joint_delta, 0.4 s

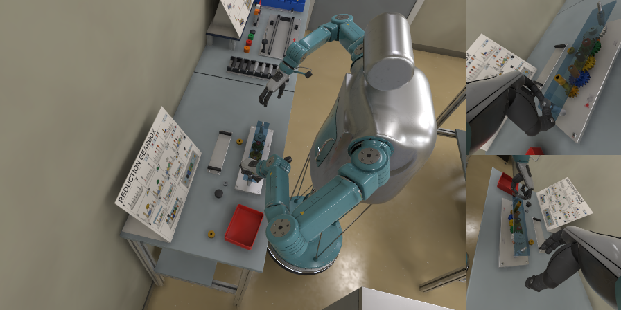R joints 43 73 -53 137 65 -55 12, 350 -207 178, 1 0 -100, 65 76 0, 68, tips 15 5 125, 21 88 125, 4 88 126. L joints 68 51 -101 130 22 -62 71, 369 140 82, 0 2 -100, -91 42 1, 7, tips 18 -31 107, 18 -61 108, 6 -45 63. Torso joints 409. Base. Camera 342 798 1180, 9 -56 -82, -97 -23 5

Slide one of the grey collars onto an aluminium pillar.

R500500500500500500500501t500500500i500500500m500500500 L487495497493481500505493t500497498i501506497m500500500 B500500500
